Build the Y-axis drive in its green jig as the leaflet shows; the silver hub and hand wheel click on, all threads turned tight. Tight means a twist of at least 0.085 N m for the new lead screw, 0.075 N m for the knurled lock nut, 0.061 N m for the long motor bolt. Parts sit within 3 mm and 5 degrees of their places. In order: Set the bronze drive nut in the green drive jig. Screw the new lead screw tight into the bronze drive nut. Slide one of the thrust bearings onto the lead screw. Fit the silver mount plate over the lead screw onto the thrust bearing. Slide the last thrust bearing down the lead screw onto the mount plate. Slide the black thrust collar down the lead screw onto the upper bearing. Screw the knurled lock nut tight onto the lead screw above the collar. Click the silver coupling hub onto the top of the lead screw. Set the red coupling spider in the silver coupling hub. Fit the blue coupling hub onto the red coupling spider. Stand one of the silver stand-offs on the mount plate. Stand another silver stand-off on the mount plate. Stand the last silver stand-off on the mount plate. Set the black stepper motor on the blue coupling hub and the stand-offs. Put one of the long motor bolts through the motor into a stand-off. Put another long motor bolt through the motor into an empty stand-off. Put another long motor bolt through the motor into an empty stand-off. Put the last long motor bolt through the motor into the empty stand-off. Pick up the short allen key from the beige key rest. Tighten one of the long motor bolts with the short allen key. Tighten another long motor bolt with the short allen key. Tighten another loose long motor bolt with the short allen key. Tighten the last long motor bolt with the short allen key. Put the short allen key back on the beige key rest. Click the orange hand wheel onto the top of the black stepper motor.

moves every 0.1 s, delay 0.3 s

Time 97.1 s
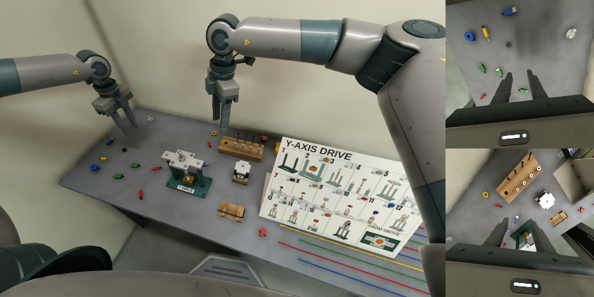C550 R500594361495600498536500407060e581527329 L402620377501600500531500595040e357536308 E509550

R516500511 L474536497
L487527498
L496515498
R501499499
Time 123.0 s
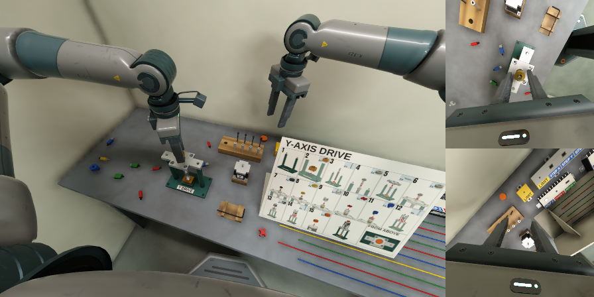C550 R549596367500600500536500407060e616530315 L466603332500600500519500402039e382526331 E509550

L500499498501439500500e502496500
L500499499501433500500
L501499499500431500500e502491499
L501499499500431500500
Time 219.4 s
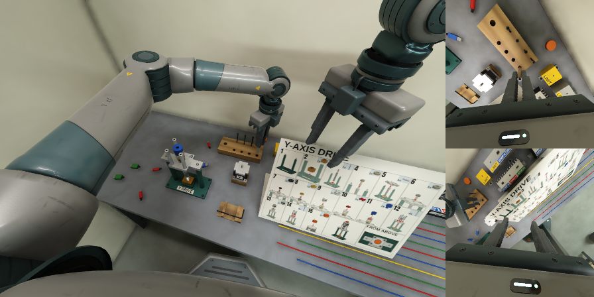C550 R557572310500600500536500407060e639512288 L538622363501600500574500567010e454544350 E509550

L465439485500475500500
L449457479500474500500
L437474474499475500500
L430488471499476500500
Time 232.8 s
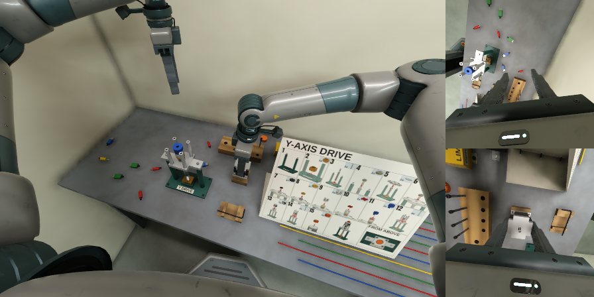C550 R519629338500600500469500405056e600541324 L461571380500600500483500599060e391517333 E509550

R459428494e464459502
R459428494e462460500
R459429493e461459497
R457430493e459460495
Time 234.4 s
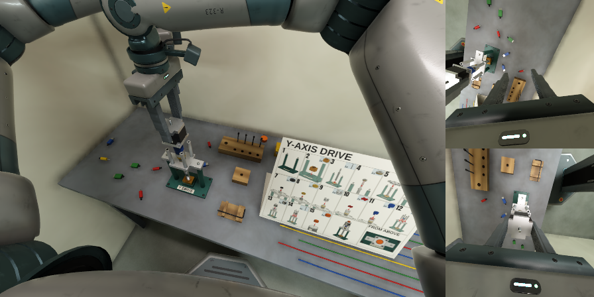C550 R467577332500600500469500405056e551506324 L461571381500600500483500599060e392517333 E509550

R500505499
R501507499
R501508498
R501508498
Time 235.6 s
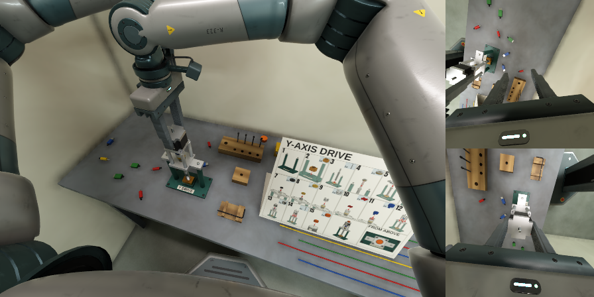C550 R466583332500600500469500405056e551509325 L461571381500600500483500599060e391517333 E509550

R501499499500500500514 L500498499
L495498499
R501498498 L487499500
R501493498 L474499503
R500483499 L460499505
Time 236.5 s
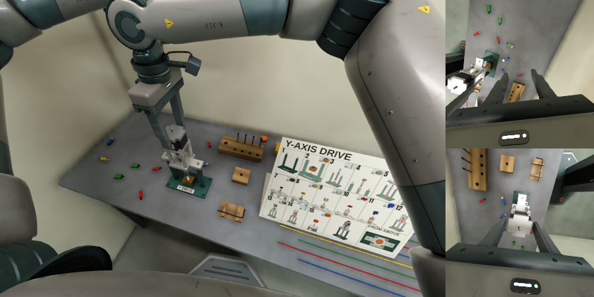C550 R466580332500600500469500405070e551508325 L451571382500600500483500599060e386518331 E509550

R534481529500500500460 L460498506
R544493541500500500460 L474498504
R551506547500500500482 L487499502
R551517547
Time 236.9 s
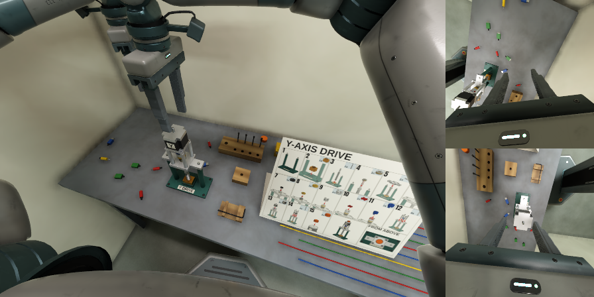C549 R469568335500600500469500405070e554502323 L433571385501600500483500599060e376521324 E509550

R548530543
R543541540
R540549536
R538553534e521534508
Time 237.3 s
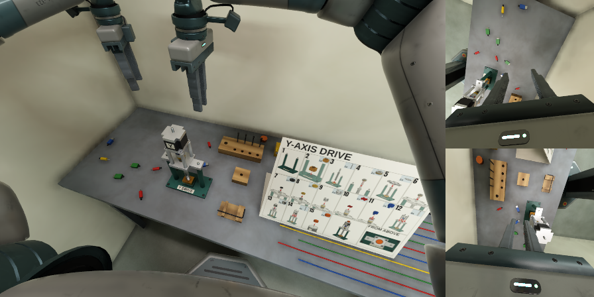C550 R484568350500600500469499405022e566506324 L426571387500600500483500599060e373522322 E509550

R537554534e520534506
R536555533
R536555533
R535555532
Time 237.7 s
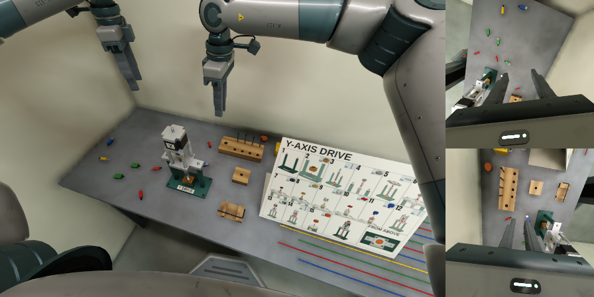C550 R500587365500600499470499405022e576517327 L426571386500600500483500599060e373522322 E509550

R533554529
R528552525
R519543516
R510531507
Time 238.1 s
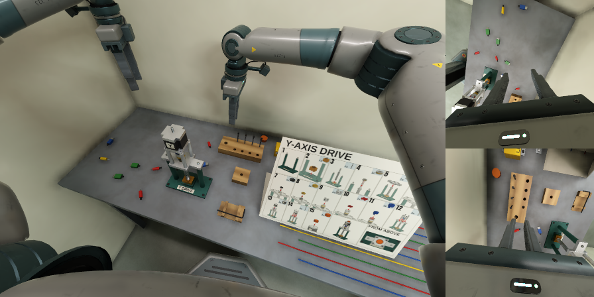C550 R512606377500600499469499405022e582529329 L426571386500600500483500599060e373522322 E509550

R504516502
R501506499
hold
hold
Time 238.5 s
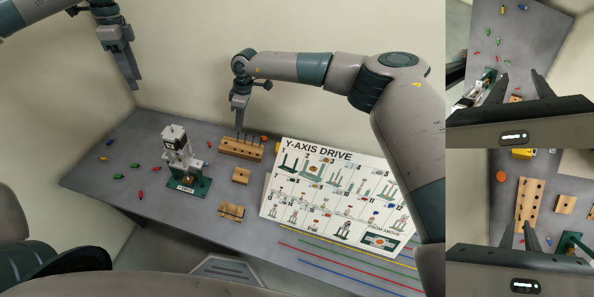C550 R518619382500600499470499405022e584539329 L426571386500600500483500599060e373522322 E509550

hold
R501507499
R501514499
R501520499
R501519499
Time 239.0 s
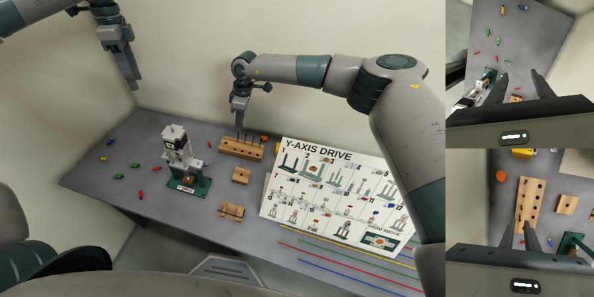C550 R518621382500600500469500405022e584540329 L426571386500600500483500599060e373522322 E509550

R501513499
hold
hold
hold
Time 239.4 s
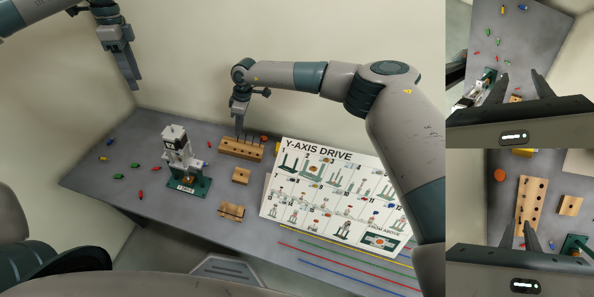C550 R518627382500600500469500405022e584544330 L426571386500600500483500599060e373522322 E509550

R501499498500500500485
hold
hold
hold
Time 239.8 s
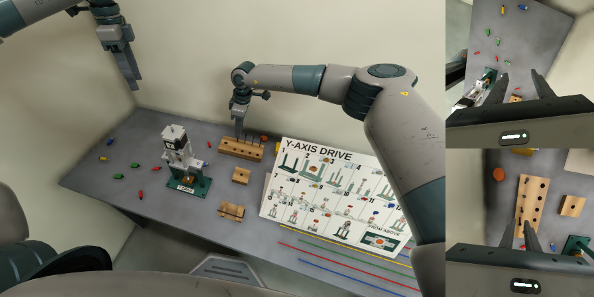C550 R518629382500600500469500405022e584545330 L426571386500600500483500599060e373522322 E509550

R500499499
R500499499500500500497
R500499499500500500506
hold
hold
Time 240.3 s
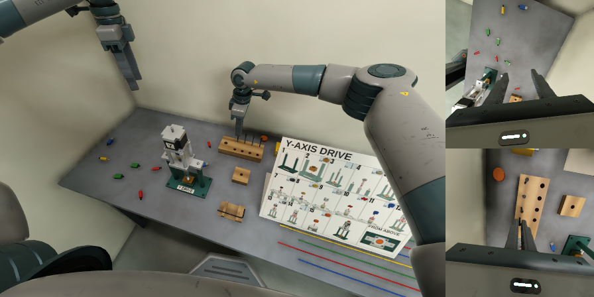C550 R518629382500600500469500405007e584545330 L426571386500600500483500599060e373522322 E509550

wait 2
R501491499
R501481499
R501462499
R500447498
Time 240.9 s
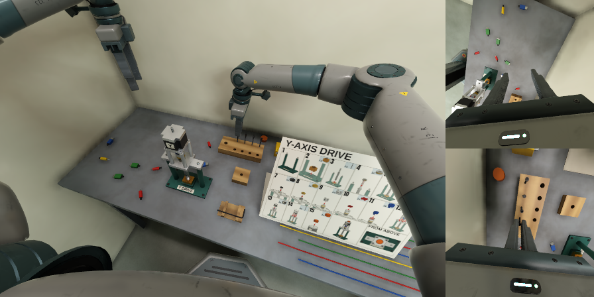C550 R518629382500600500469500405007e583545330 L426571386500600500483500599060e373522322 E509550

R500433497
R499427496e496459496
R498423496e493457495
R497423496e492458493
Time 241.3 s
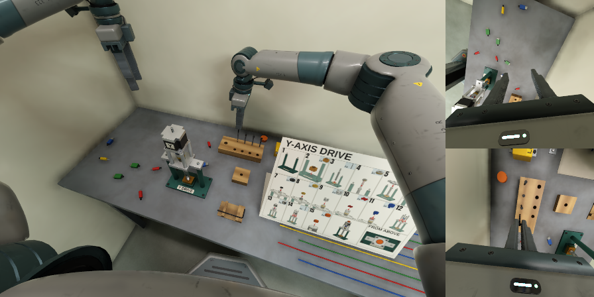C550 R518616382500600500469500405007e584539329 L426571386500600500483500599060e373522322 E509550

R497423495
R498423495
R498423495
R496423494
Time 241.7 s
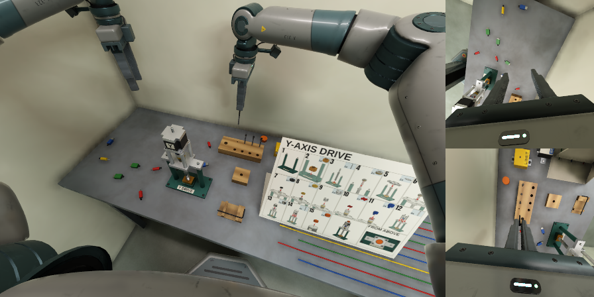C550 R517590382500600500469500405007e584524327 L426571386500600500483500599060e373522322 E509550

R490427489
R483432482
R471447471
R460462461
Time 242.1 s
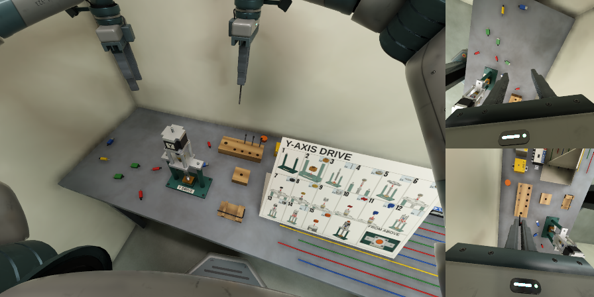C550 R516563380500600500469500405007e579510324 L426571386500600500483500599060e373522322 E509550

R451480453
R447491449e475485494
R445497447
R445499447
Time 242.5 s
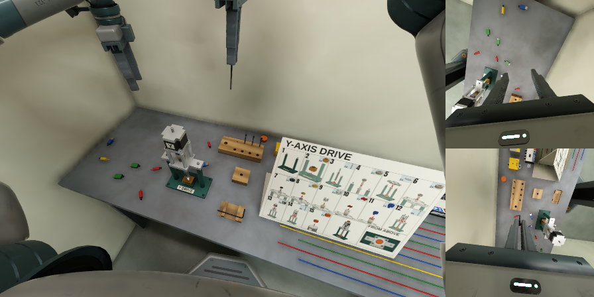C550 R507547372500600500469500405007e572499321 L426571386500600500483500599060e373522322 E509550

R445499446
R445500447
R446499447
R447501449
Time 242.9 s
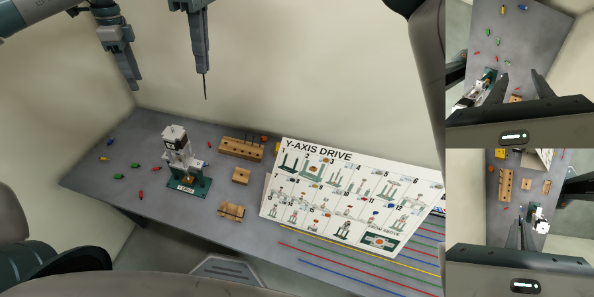C550 R486545353501600500469500405007e563494318 L426571386500600500483500599060e373522322 E509550

R455505456
R466512466
R480517479
R491519489
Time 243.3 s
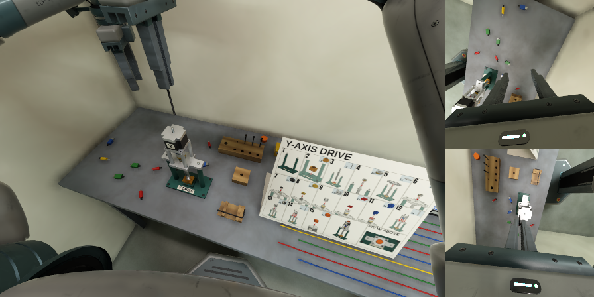C550 R467545336501600500469500405007e550490316 L426571386500600500483500599060e373522322 E509550

R498514495
hold
hold
hold
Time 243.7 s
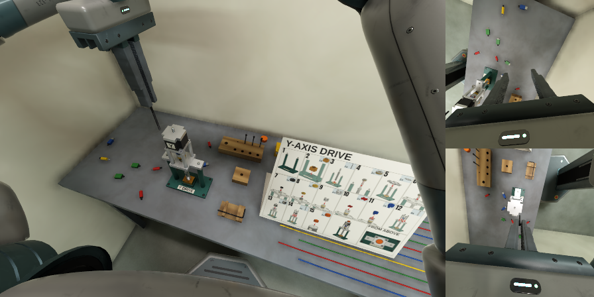C550 R459551329500600500469500405007e543491315 L426571387500600500483500599060e373522322 E509550

hold
hold
R501506500
R500514500
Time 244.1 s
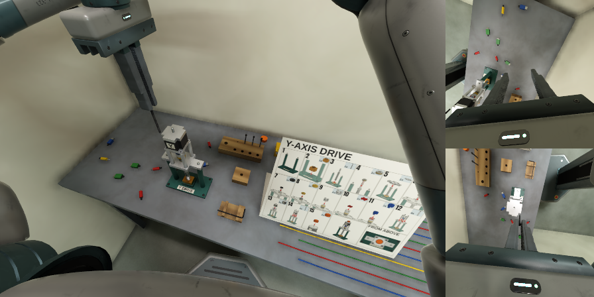C550 R459552328500600500469500405007e543492316 L426571387500600500483500599060e373522322 E509550

R500525499
R500533499
R501533499
R501527499
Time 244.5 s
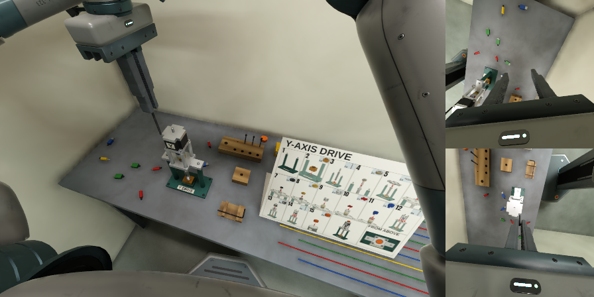C550 R459555329500600500469500405007e543493316 L426571387500600500483500599060e373522322 E509550

R501516499
R501507498
R501503498
R501503498
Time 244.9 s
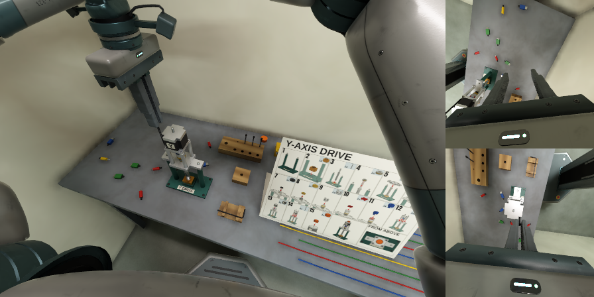C550 R459566329500600500469500405007e543498319 L426571387500600500483500599060e373522322 E509550

R501503499
R501504499
hold
hold
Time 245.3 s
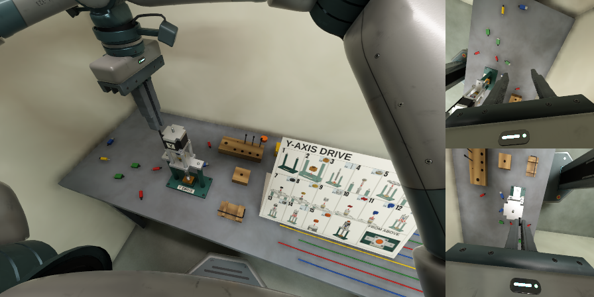C550 R459568329500600500469500405007e543499320 L426571387500600500483500599060e373522322 E509550

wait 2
R501501499
R501504499
R501509498
R501512498e498505502
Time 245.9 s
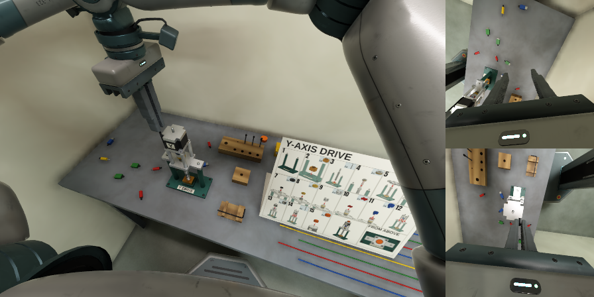C550 R459569329500600500469500405007e543500320 L426571387500600500483500599060e373522322 E509550

R501517499
R501519500
R501516500
hold
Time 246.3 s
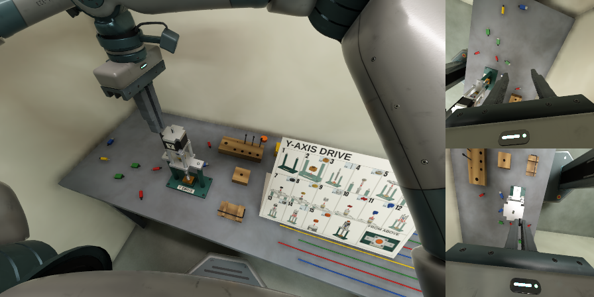C549 R459571329500600500469500405008e543501321 L426571387500600500483500599060e373522322 E509550

hold
hold
hold
hold
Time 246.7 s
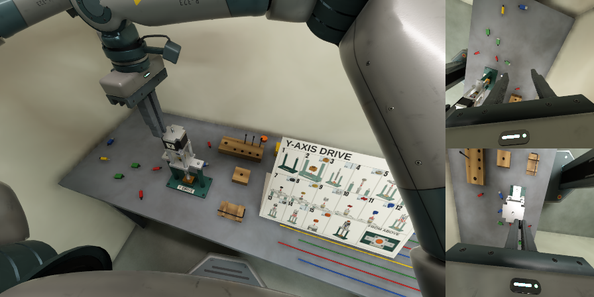C549 R458574329500600500469500405008e543502321 L426571387500600500483500599060e373522322 E509550

R501498499
R501493499
R501486498
R501480498
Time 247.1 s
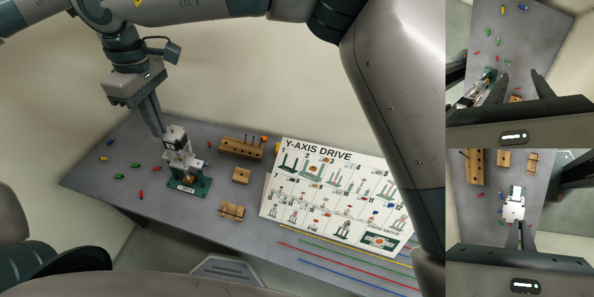C549 R459575329500600500469500405007e543502321 L426571387500600500483500599060e373522322 E509550

R502480498
R502482498 L501498498
hold
R501494499
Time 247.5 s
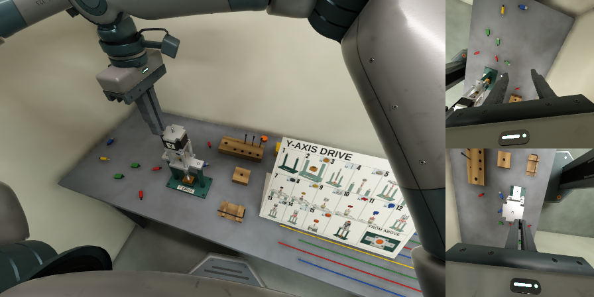C550 R459571329500600500469500405007e543500320 L426571386500600500483500599060e373522322 E509550

hold
hold
hold
R501494499
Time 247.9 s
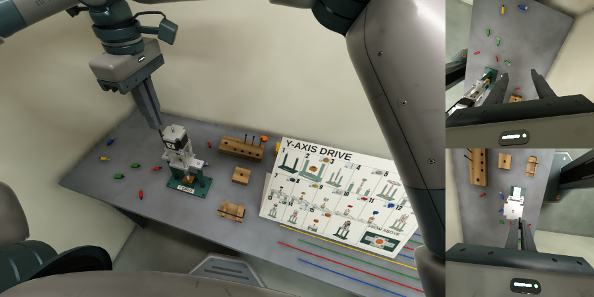C550 R459567329500600500469500405007e544498320 L426571387500600500483500599060e373522322 E509550

R501488499
R501482499500500499500
R501479498
R501477498
R501478498500500499500
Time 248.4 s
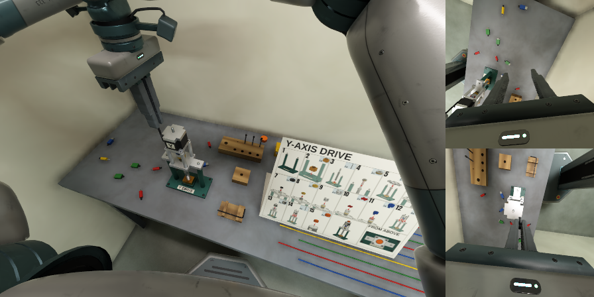C550 R459565329500600500469500405007e543498319 L426571386500600500483500599060e373522322 E509550

R501485498
R501496498
R501512499
R501525499
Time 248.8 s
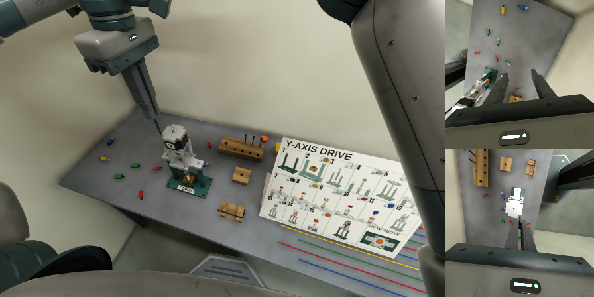C550 R459559329501600500469500405007e542494317 L426571386500600500483500599060e373522322 E509550

R501528499
R501524499
R501514498
hold
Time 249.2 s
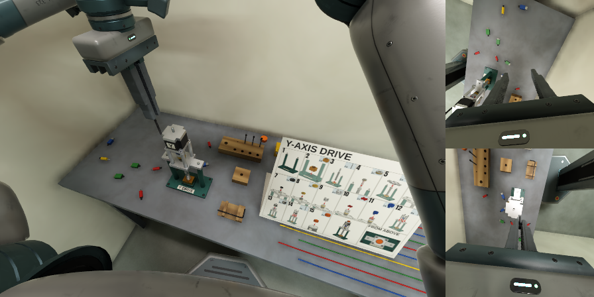C550 R459559329502600500469500405007e542495318 L426571387500600500483500599060e373522322 E509550

R501503499
R502503499
R502504499
R501503499
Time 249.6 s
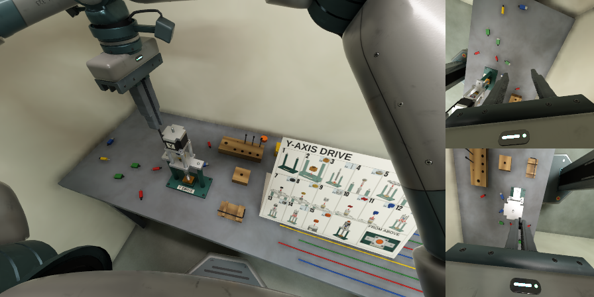C550 R459567329502600499469500405007e542498319 L426571386500600500483500599060e373522322 E509550

R501502499
hold
hold
hold
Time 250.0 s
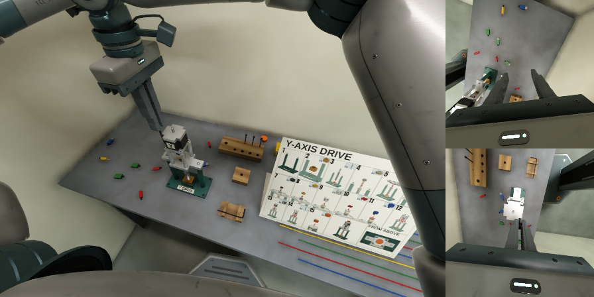C550 R459568329502600500469500405007e542499320 L426571387500600500483500599060e373522322 E509550

R501501498
R501504498
R501509498
R501513499
R501515499
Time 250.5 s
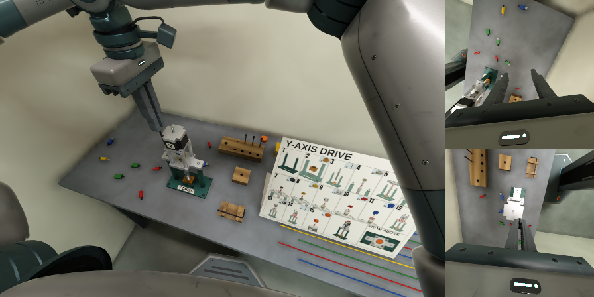C550 R459569329502600500469500405007e542499320 L426571387500600500483500599060e373522322 E509550

R501514499
R501509499
hold
R501505499
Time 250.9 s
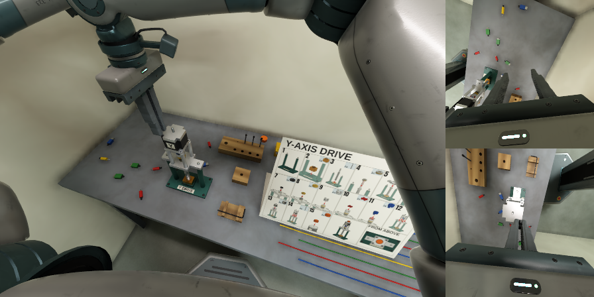C550 R459573329502600499469500405007e542501321 L426571387500600500483500599060e373522322 E509550

hold
hold
hold
R502498498
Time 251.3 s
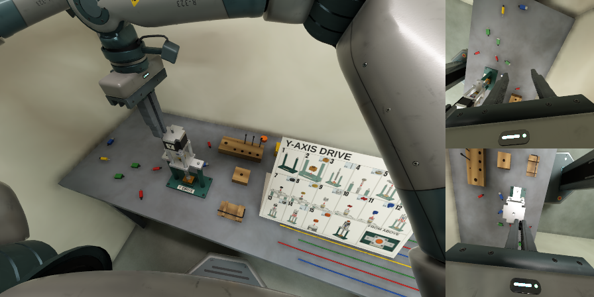C549 R459575329502600500469500405007e542502321 L426571387500600500483500599060e373522322 E509550

R502493498
R501486499
R501480499
R501479498
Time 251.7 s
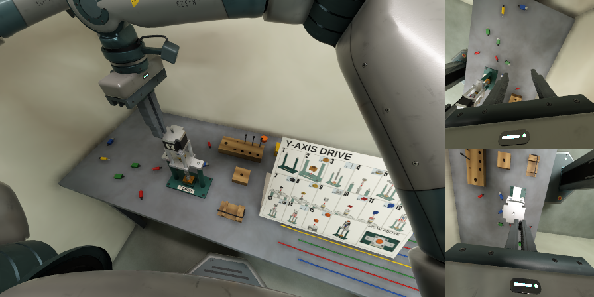C549 R459575329502600500469500405007e542502321 L426571387500600500483500599060e373522322 E509550

R501482498
R501488498
hold
R501498499
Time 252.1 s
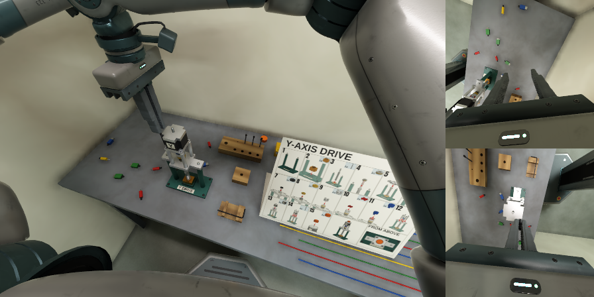C550 R459569329502600500469500405007e542500320 L426571386500600500483500599060e373522322 E509550

hold
hold
R501491499
R502482499
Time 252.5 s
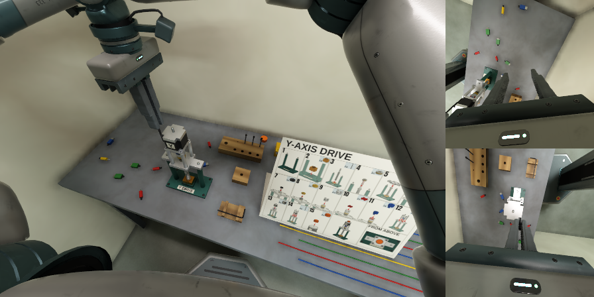C550 R459567329502600499469500405007e542499319 L426571387500600500483500599060e373522322 E509550

R504468501
R509460504
R521461513
R536469523
R549477533e536495502
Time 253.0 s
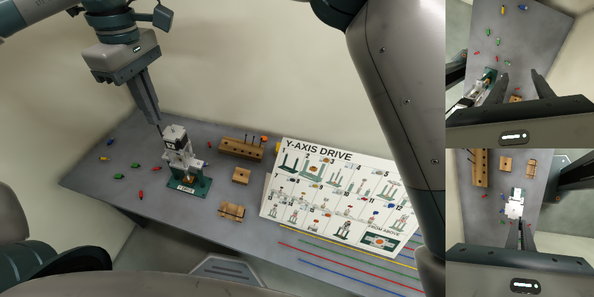C550 R459562329502600500469500405007e543496318 L426571386500600500483500599060e373522322 E509550

R557484539 L503499498500501500515
R561490542 L506498492500502500500
R562496543 L512496483500504500500
R562504543 L523492468500507500500
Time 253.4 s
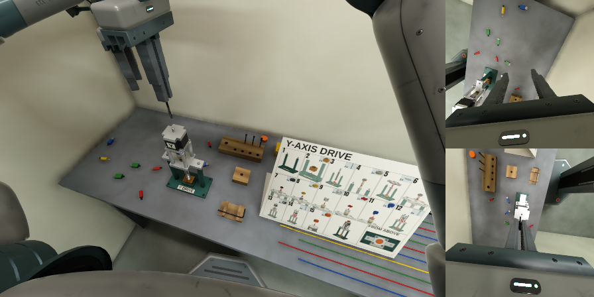C549 R467551335502600500469500405007e551492317 L426571387500600500483500599060e374522322 E509550

R561511542 L535490454500511500500
R558516539 L543488442500513500500
R554517536 L547487437500514500500e504488499
R543514528 L548487434500515500500e508486502
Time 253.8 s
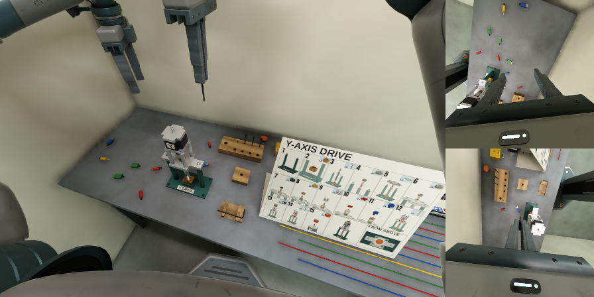C550 R490549351501600499469500405007e567495319 L429570382500600500487500599075e372522321 E509550

R529509519 L549487434499515500500e513483505
R516505509 L549487433499516500500e518482509
R507502503 L548488435499515500500e523480511
L542493443499514500500
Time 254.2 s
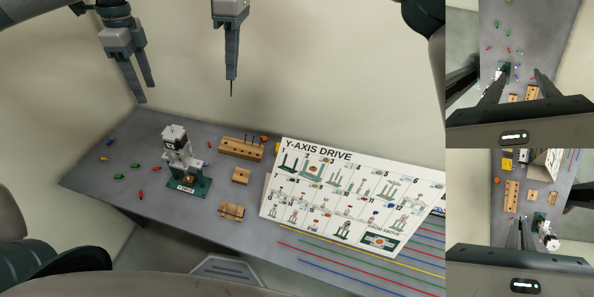C550 R508554364501600499469499405007e578501320 L444566362500600501503499600075e372518320 E509550

R501499499 L535499454498512499500
L523508469498510499500
L513515482498507499500
L506513492499504500500
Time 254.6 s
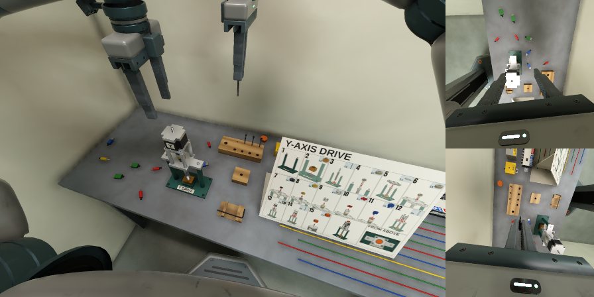C550 R512556367502600499469500405007e581502321 L460563340499600502521499598075e379511323 E509550

hold
L502501498500501500500
hold
hold
